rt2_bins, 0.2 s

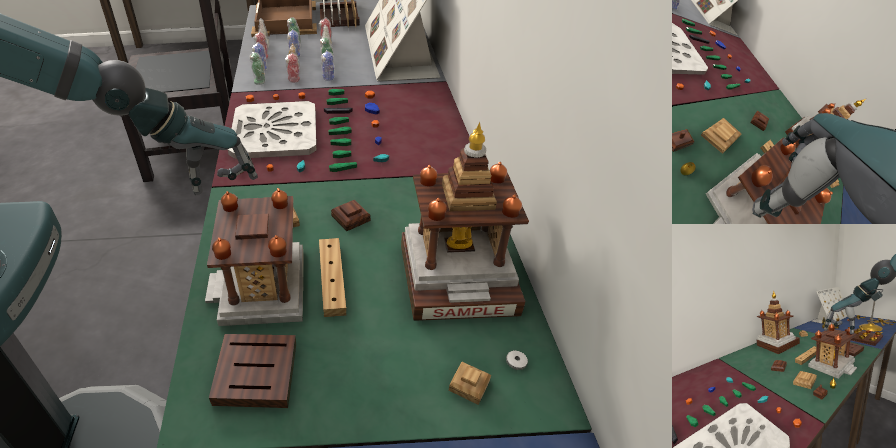R 490 130 206, 4 -1 -100, 96 29 3, 57, tips 15 0 125, 19 97 126, 5 46 95. Base. Camera 685 -630 766, -1 75 -66, 100 -2 -4

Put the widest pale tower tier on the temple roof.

0 128 128 128 128 128 128 64 127 125 128 126 129 128 128 130 124 128 128 128
